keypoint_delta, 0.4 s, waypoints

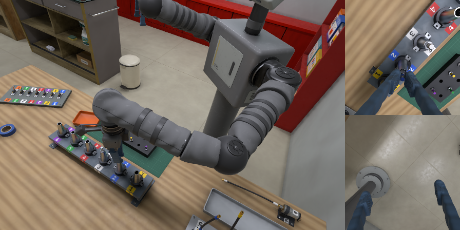R -146 409 1166, 0 100 0, -35 0 93, 124. L -130 606 377, 0 100 0, -1 0 100, 9. Camera 762, 7 71 71, 99 -10 0

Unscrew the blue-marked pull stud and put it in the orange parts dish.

R500500500 L500497500499500490501500509
